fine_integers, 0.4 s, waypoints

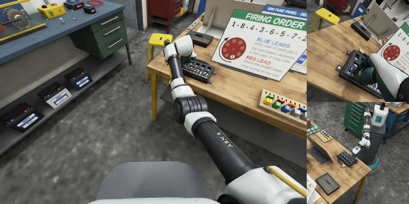R 728 -201 59, 6 -3 -100, 83 -55 7, 0, tips 15 38 124, 16 55 125, 6 44 74, -10 40 66, -21 39 60. Base. Camera 101 -3 531, 59 -1 -81, -1 -100 0
72775,-20116,5943,27213,14563,641,0,1517,3805,12433,1638,5505,12520,619,4354,7420,-959,4017,6621,-2121,3901,5954,0,0,0

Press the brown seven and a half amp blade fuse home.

72575,-20114,4743,27441,14699,388,99,1531,3812,12475,1625,5579,12549,627,4330,7393,-979,3987,6584,-2142,3972,5911,12,-40,0
